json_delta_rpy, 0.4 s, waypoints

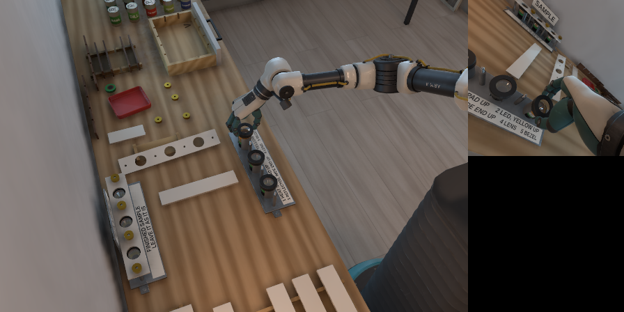R 449 -597 90, 2 0 -100, 100 0 2, 47, tips 15 14 124, 24 77 125, 6 77 125, -10 42 56, -22 42 51. Base. Camera 797 242 1158, -21 -56 -80, -94 35 0

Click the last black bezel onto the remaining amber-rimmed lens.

{"arm": {"position": {"x": 0.3, "y": 0.0, "z": -6.9}, "grip": 0.34, "thumb": {"thumb_x": 1.9, "thumb_y": 26.1, "thumb_z": -5.3}, "index": {"index_x": -1.0, "index_y": -13.2, "index_z": -2.5}, "middle": {"middle_x": -0.3, "middle_y": -13.3, "middle_z": -3.3}, "ring": {"ring_x": -0.1, "ring_y": 0.2, "ring_z": -0.1}, "little": {"little_x": 0.5, "little_y": -0.4, "little_z": 0.2}}, "base": {"forward": 0.1, "left": -0.4, "turn_left": 0.0}}
